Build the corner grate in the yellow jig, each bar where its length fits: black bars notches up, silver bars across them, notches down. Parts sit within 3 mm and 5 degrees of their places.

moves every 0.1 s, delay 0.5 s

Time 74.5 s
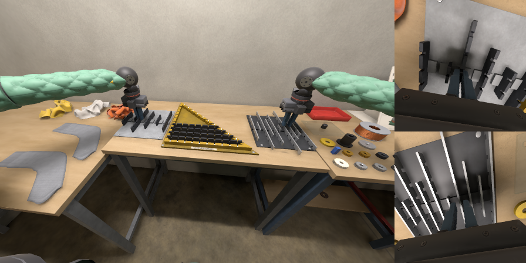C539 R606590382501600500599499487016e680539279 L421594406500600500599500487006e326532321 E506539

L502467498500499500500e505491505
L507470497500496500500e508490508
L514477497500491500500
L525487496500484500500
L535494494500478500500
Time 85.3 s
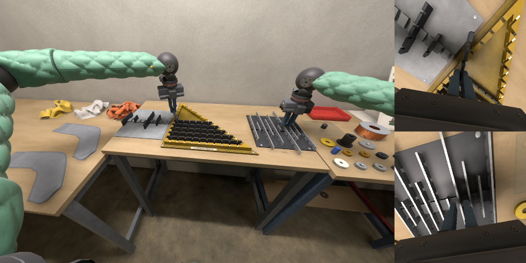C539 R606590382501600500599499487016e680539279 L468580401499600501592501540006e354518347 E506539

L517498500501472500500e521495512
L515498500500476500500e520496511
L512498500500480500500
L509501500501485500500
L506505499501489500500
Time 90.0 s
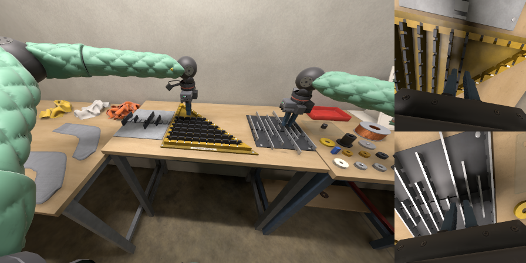C539 R606590382501600500599499487016e679539279 L484583402500600500522500597015e366513354 E506539

L463499500500530501500e479508485
L463499500500530500500e478511484
L463499500500529500500e479511484
L462499500500530500500
L463499499500529500500
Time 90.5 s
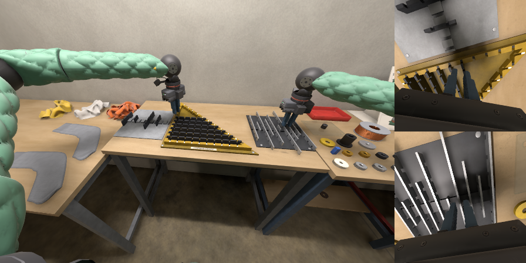C539 R606590382501600500599499487016e680539279 L467583402501600500567500574015e352519345 E506539

L466501499500527500500
L470503500500524501500
L475507500500520501500e491508492
L482509499500516500500e494505494
L488508499500510500500e497506498
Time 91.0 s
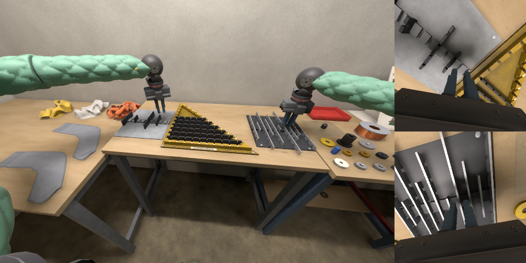C539 R606590382501600500599499487016e680539279 L449583403500600500594500533015e341522337 E506539

L492506499500506500500e500506501
hold
hold
hold
L499499499
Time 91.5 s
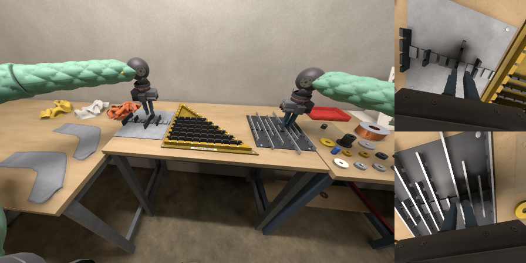C539 R606590382501600500599499487016e680539279 L435586404500600500600500493015e333527329 E506539

L499500499
L500505499
L500510499
L500513499
L500512499
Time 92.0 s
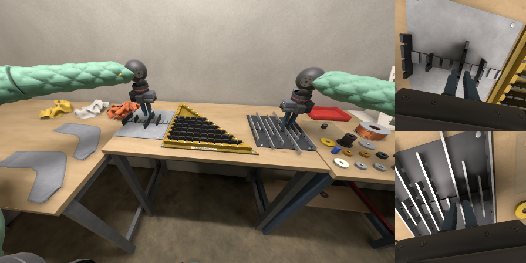C539 R606590382501600500599499487016e680539279 L433587404500600500599500488015e332528328 E506539

L500507499
L499504499501501500485
hold
L500499499500500500500
hold
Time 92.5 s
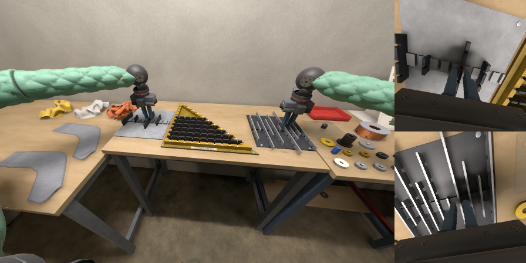C539 R606590382501600500599499487016e680539279 L433593404500600500599500488015e332530328 E506539

hold
L500493499
L500486499
L500475499
L500469499500499500500e506487504
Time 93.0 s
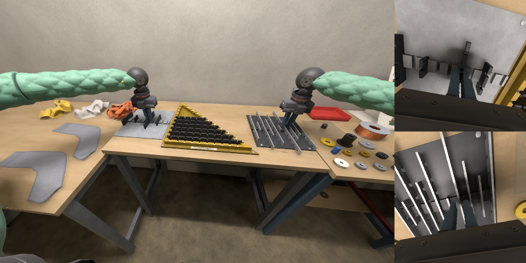C539 R606590382501600500599499487016e680539279 L433594404500600500599500487006e331531328 E506539

L504470500500496500500
L510477501500491501500
L519488502500484501500
L527495503501478500500
L531498504501474500500
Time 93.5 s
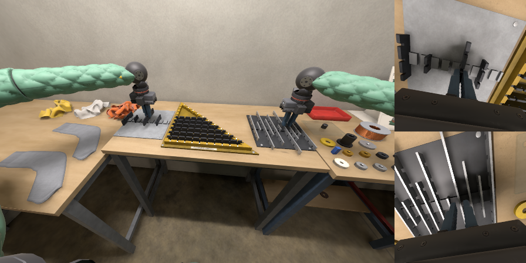C539 R606590382501600500599499487016e680539279 L433586404500600500599500488006e332528327 E506539

L533498504501472500500e526491525
L535497504501470500500e529489526
L534498503501470500500e530490525
L533499503501471501500
L534498504501470500500
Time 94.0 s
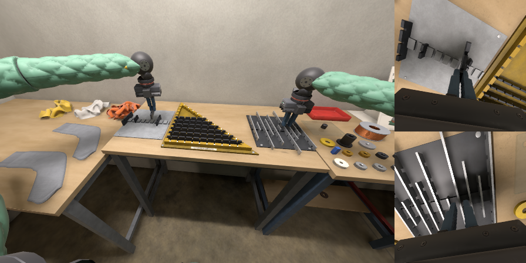C539 R606590382501600500599499487016e680539279 L444581405499600500598501519006e339523334 E506539

L533497504501470500500
L532498504501471500500
L533498503501471500500e534492522
L531498503501472500500e533491520
L527498503501476500500e529494517
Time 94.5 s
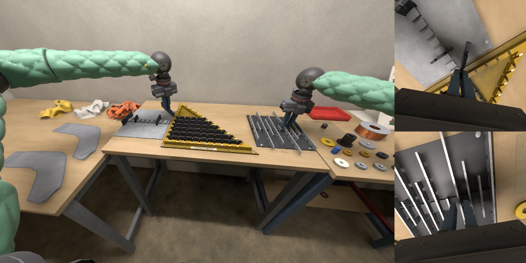C539 R606590382501600500599499487016e680539279 L460580407497600501577501564006e350518343 E506539

L522499503501480500500e526497515
L516502502501485500500
L511505500500489500500
L505509500500493500500
L502511500
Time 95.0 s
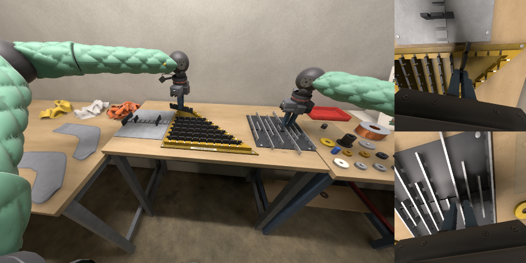C539 R606591382501600500599499487016e679539279 L478581409496600501534501594006e365513353 E506539

L500510499
L499506499
L499502499
hold
hold
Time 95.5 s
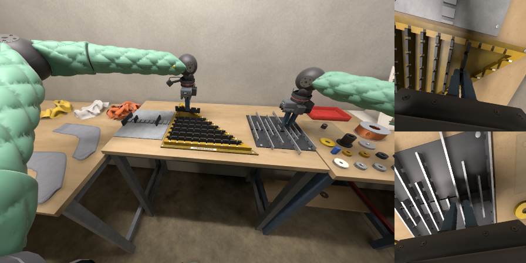C539 R606590382501600500599499487016e679539279 L485585410496600500513500599006e373513357 E506539

hold
L499499499
L499501500500499500500
L499503500
L500503499
L500502499
L502500499
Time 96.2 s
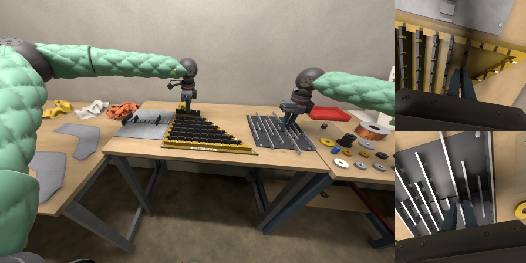C539 R606590382501600500599499487016e679539279 L485587410496600500513500599006e373514358 E506539

L502500499
L501502499
L499504499500500499500
L498504499500500498500
L498504499500500497500
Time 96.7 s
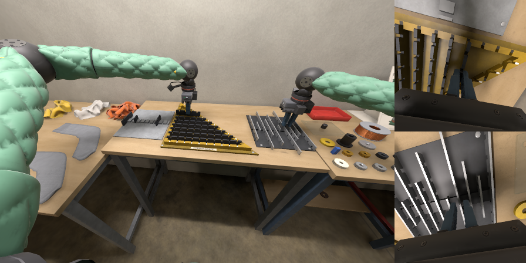C539 R606590382501600500599499487016e679539279 L485589410496600500512500599006e373515358 E506539

L498504499500500497500
L499504499
L499504499500500499500
L499503499
L499501499
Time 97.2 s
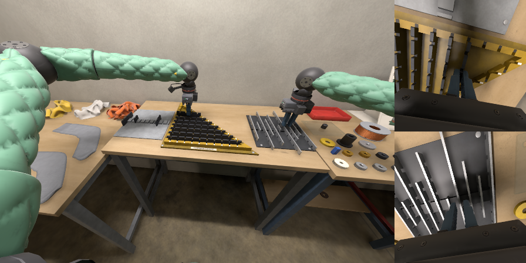C539 R606591382501600500599499487016e679539279 L486591410497600500512500599006e372517358 E506539

hold
hold
L499500499500500500510
L499499499500500500509
L499498499
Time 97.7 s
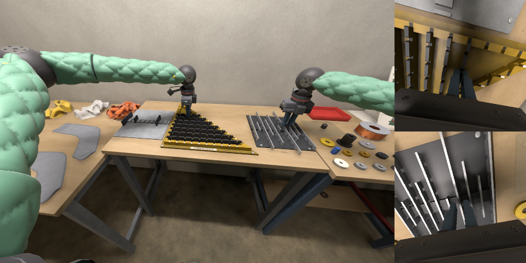C539 R606590382501600500599499487016e679539279 L485594410500600500512500599006e372519358 E506539

L499495499e504499502
L499491499e505497502
L499485499e504496501
L496479499500502500500e501495499
L491475498500504500500
L479479498500510500500
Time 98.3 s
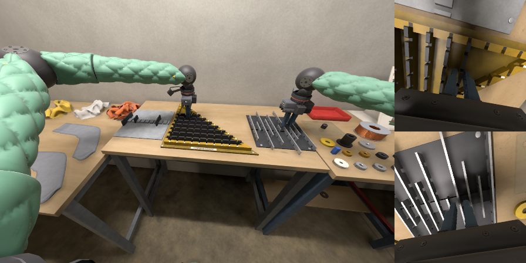C539 R606591382501600500599499487016e679539279 L485594410500600500512500599015e372518358 E506539

L467487497500517500500
L456495497500523500500
L448498497500527500500e467511480
L445499497499529500500e465511477
L444498496500530500500e465513475
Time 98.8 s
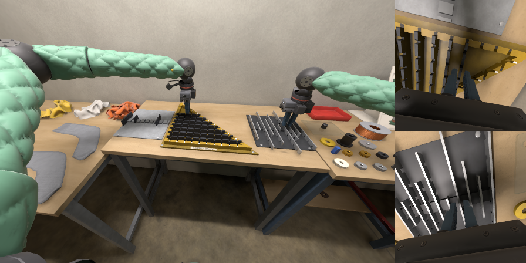C539 R606590382501600500599499487016e679539279 L483584410500600500517500599015e368514355 E506539

L445499496500530500500e466515474
L445499496500529500500e469514474
L444499497500530500500e470515473
L445499497500530500500e473512473
L446499496500529501500
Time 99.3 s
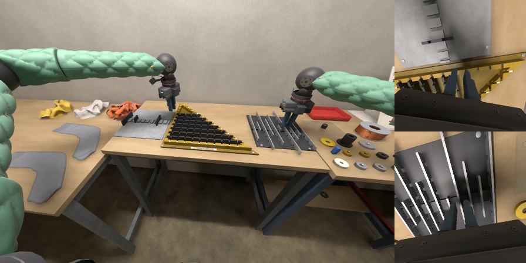C539 R606590382501600500599499487016e680539279 L461583410500600500554500584015e352518345 E506539

L446498496500529501500
L449501497500527501500
L455503497500524500500
L465507497500520500500
L472509498500515501500e493506490
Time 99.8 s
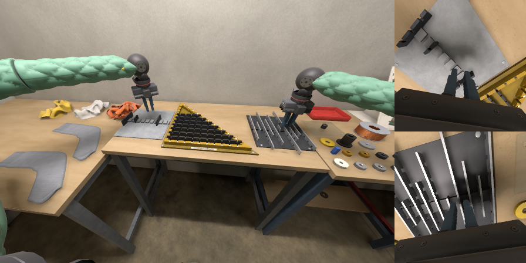C539 R606590382501600500599499487016e680539279 L430583409501600500592499538015e330526325 E506539

L482508499500510501500e498502497
L489505499500507500500
L496502498500503500500
hold
hold
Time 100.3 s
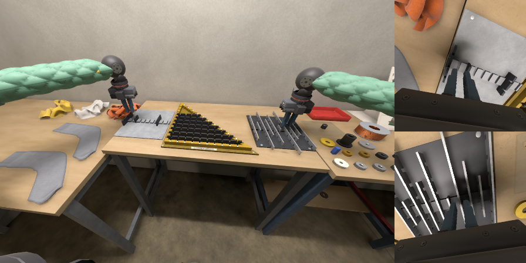C539 R606590382501600500599499487016e680539280 L408585408501600500600499498015e321532314 E506539

hold
hold
hold
L501497499
hold
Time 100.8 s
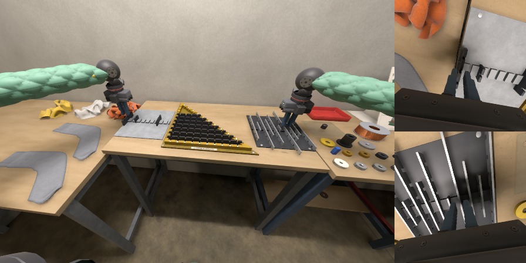C539 R606590382501600500599499487016e680539279 L402588408500600500599500488015e319533311 E506539

L501498499
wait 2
L500504499
L500510499
L500513499
L500512500
L501509499
L501505499500500500485
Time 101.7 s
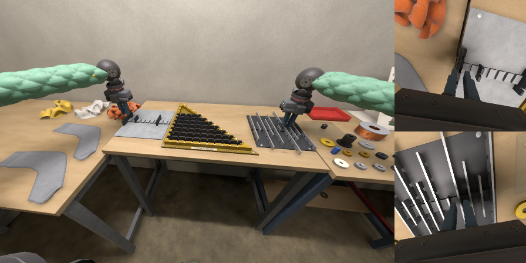C539 R606590382501600500599499487016e680539280 L402588408500600500599500488015e319533311 E506539

hold
hold
hold
L500497499
L500492499
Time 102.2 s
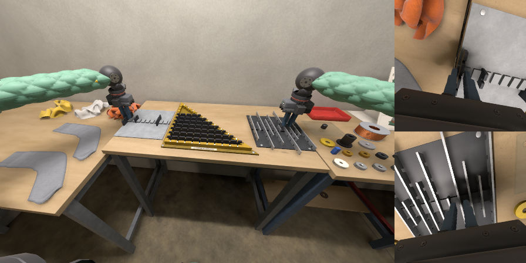C539 R606590382501600500599499487016e680539279 L402594408500600500599500488015e319535312 E506539

L500485499
L500476499
L502469499
L508470500500496501500e508489511
L516478501500491501500e511486515
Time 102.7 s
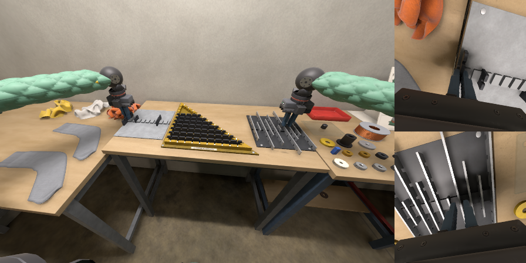C539 R606590382501600500599499487016e680539279 L402594408500600500599500488006e319535312 E506539

L529486504501484500500
L541494506501478500500
L549498507501474501500
L552499507501471501500e531486538
L554498507501470500500
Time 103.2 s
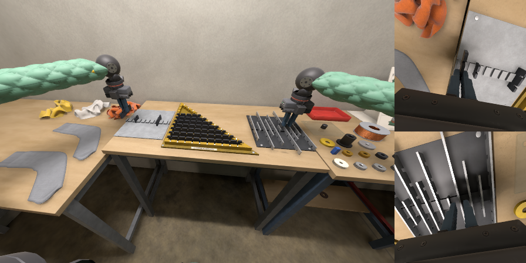C539 R606590382501600500599499487016e680539280 L404582408500600500600500491006e320532312 E506539

L553497507501470500500
L552498507501470500500
L551498507501471500500e540487536
L552498507501471501500
L552497506502471501500
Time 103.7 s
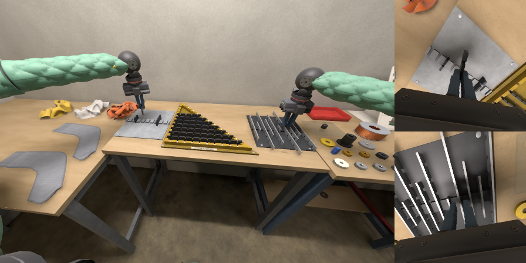C539 R606590382501600500599499487016e680539279 L428581411498600501593502536006e331525326 E506539

L552499506502470500500
L549499506501471500500e545492530
L541498506501476500500e540493525
L535498505501480500500e536495521
L526502503501484500500
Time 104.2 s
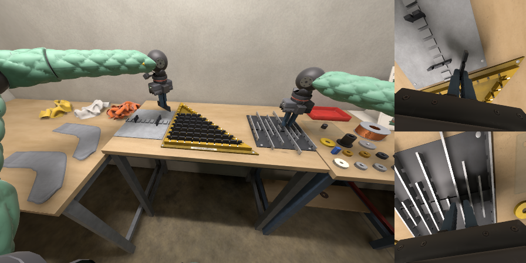C539 R606590382501600500599499487016e680539279 L458580415496600501557502582006e354517346 E506539

L517505501501489500500
L509509501501494500500
L504512500500497500500
L501511499
L499506499
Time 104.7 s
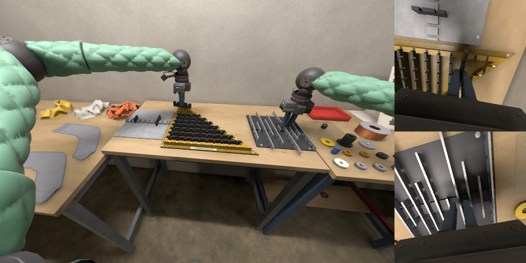C539 R606590382501600500599499487016e679539279 L479581418494600501519500598006e371513356 E506539

hold
hold
hold
hold
hold
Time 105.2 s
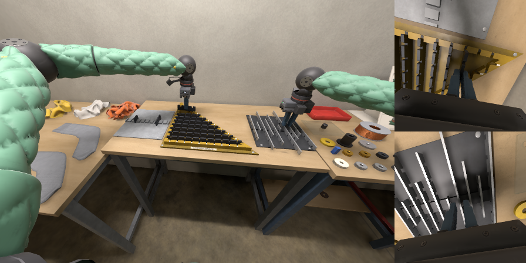C539 R606590382501600500599499487016e679539279 L482586418494600500512500599006e374515359 E506539

L498499499
L497499499
hold
hold
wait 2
L499501500500500499500
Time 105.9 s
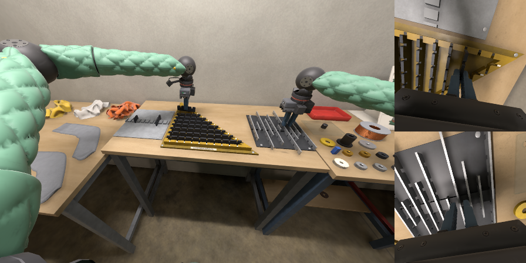C539 R606590382501600500599499487016e679539279 L482587418494600501513500599006e374515359 E506539

L499503500
L499504500
L501503499
L502501499
L502500499
L501501499
L500503498500500499500
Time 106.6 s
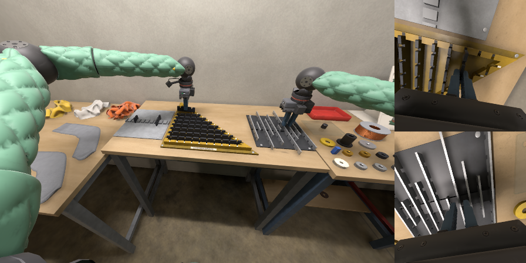C539 R606590382501600500599499487016e679539279 L482588419495600500513500599006e374516359 E506539

L499504499500500497500
L498504499500500496500
L498504499500500496500
L498504499500500497500
L499504499
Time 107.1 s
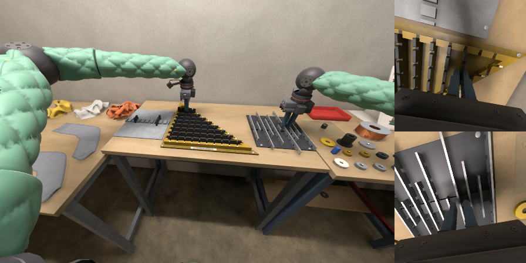C539 R606590382501600500599499487016e679539279 L483590419495600501513500599006e374517359 E506539

L499504499
L499502499
hold
hold
L499499499500500500510
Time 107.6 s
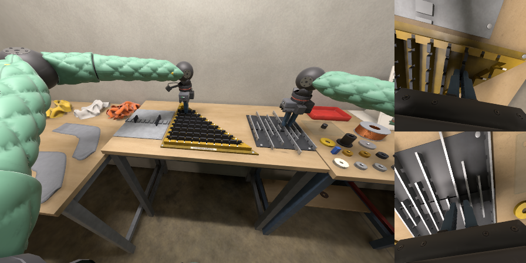C539 R606590382501600500599499487016e679539279 L482593419500600500513500599006e371520359 E506539

L499499499500500500509
L499498499
L499496499
L499491499e506498503
L499485499e504495501
L498478498500501500500e505493501
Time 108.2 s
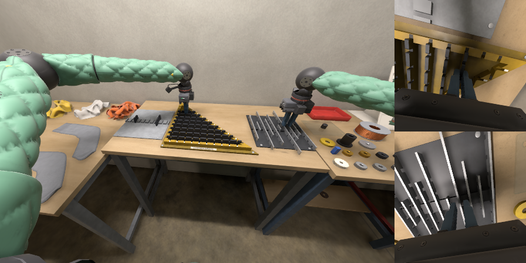C539 R606590382501600500599499487016e679539279 L482594419500600500513500599013e371520359 E506539

L495474498500504500500e502493499
L490479496500510500500
L485488493500517500500
L480494490500523500500
L477497488500528500500
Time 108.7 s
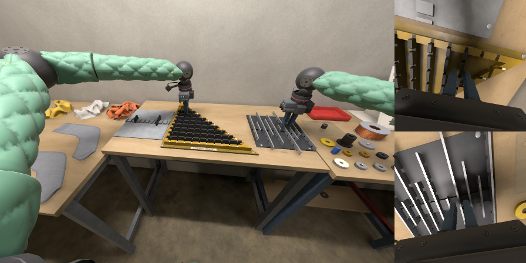C539 R606590382501600500599499487016e679539279 L482591419500600500513500599015e371519358 E506539

L475499488500529500500
L475499488500529500500e483506490
L475499488500529500500
L475498487500530500500
L475499488500530500500
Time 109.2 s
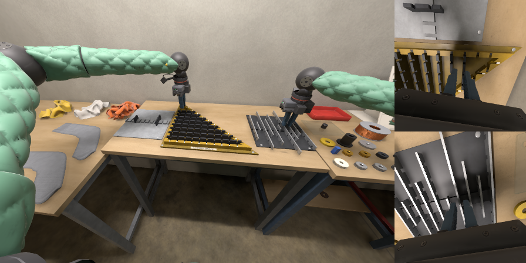C539 R606590382501600500599499487016e679539279 L475582416500600500540500591015e363517353 E506539

L475499488500529500500
L475499488499529501500e485507489
L476500488500529501500e485506488
L477501489500527500500e485507488
L479503489500524500500
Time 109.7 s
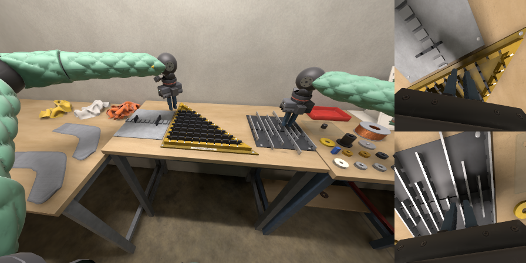C539 R606590382501600500599499487016e679539279 L464583411500600500579499562015e354520347 E506539

L483507492500520500500
L487510494500515500500
L491509495500510500500
L495505496500506500500
L498502498
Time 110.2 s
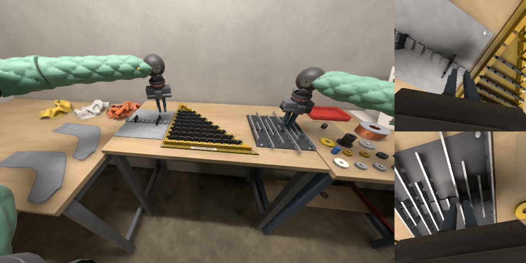C539 R606590382501600500599499487016e680539279 L451583405500600500599500514015e343523339 E506539

L499500499
hold
hold
hold
hold
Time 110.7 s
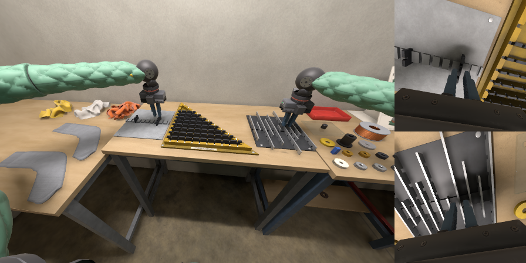C539 R606590382501600500599499487016e680539279 L445588402500600500599500488015e338528335 E506539

hold
L501499499
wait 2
L499498499
hold
L499501499
L499505499
L499508499
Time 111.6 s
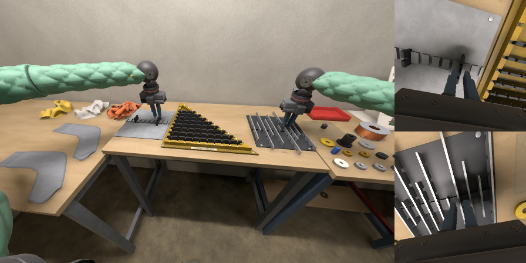C539 R606590382501600500599499487016e680539279 L445588402500600500599500488015e338528335 E506539

L499509499
L499507499
L500504499
L500501499500501500485
hold
hold
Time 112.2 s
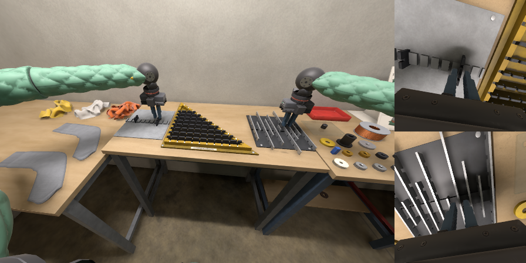C539 R606590382501600500599499487016e680539279 L445591402500600500599500488015e338529335 E506539

hold
hold
hold
L499495499
L499490499
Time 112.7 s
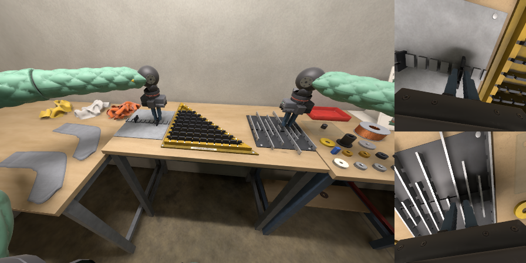C539 R606590382501600500599499487016e680539279 L445593402500600500599500487006e338530335 E506539

L500481499e506492504
L500472499e506488503
L502469501500497500500e508487505
L504474503500493500500e510491508
L509484506500488501500e514493513
L514493510501481501500e518495517
L518497514502476501500e522494520
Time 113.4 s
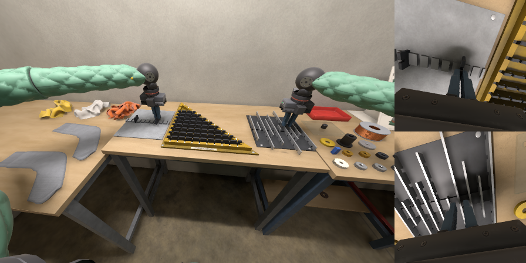C539 R606590382501600500599499487016e680539279 L445587402500600500599500487005e338526334 E506539

L521498515502472501500e525494522
L522498515502471501500e526494522
L522498516502470501500e528494522
L522498516502470500500e529495522
L521498515502471500500e528494520
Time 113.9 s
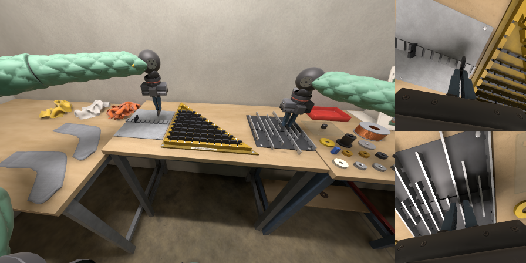C539 R606590382501600500599499487016e680539279 L450579406499600501600501510005e344522339 E506539

L521498516501470501500
L522499516501470501500
L521499515502471501500
L520499515502471501500
L518498514502474501500e529496516
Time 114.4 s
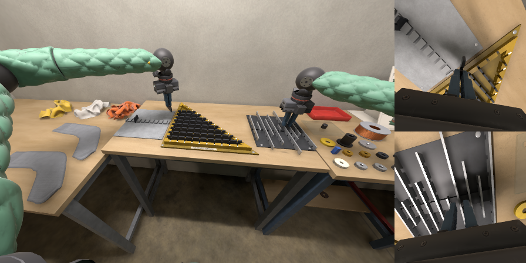C539 R606590382501600500599499487016e679539279 L462579414496600502580502559005e357517348 E506539

L516498511502477500500e526496514
L512499508501483500500
L509503506501487500500
L505509504501492500500
L502512502500496500500
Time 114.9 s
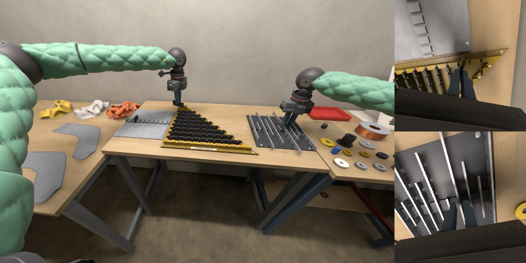C539 R606590382501600500599499487016e679539279 L474579423493600501538502592005e371514356 E506539

L500511500500498500500
L499508499
L499504499
hold
hold
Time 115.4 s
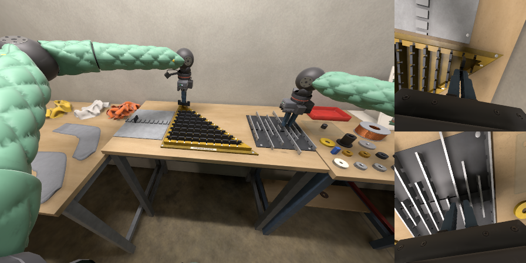C539 R606590382501600500599499487016e679539279 L479582427492600501514500599005e376514359 E506539

hold
L499499499
L499501499
L499503499
L499504499
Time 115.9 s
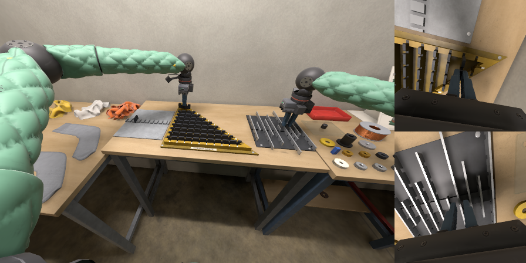C539 R606590382501600500599499487016e679539279 L479585427492600501513500599005e376515360 E506539

L500503499
L502501499
L502500499
L501501499
L500503499500500498500
L499504499500500496500
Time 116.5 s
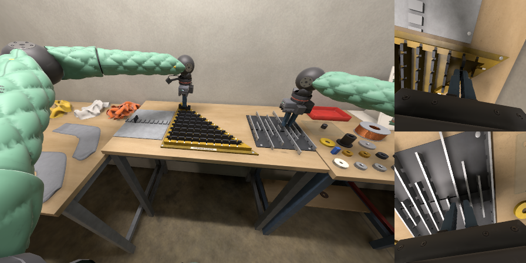C539 R606590382501600500599499487016e679539279 L479587427492600501513500599005e376517360 E506539

L498504499500500495500
L498503499499500495500
L498504499499500495500
L498505499
L499505499
